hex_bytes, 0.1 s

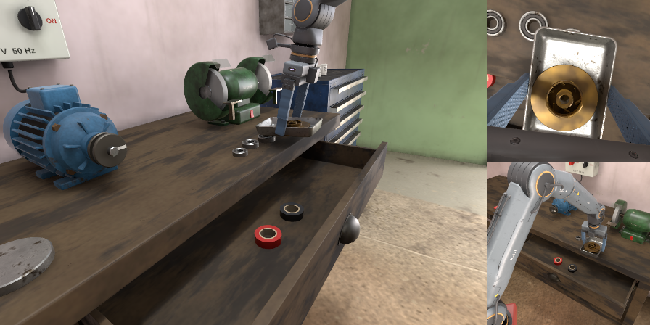R 114 198 727, -18 98 9, 48 0 88, 109. Camera 409, -2 39 92, 100 5 0

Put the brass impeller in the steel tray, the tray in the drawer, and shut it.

72286E7DC7FE7D5826460
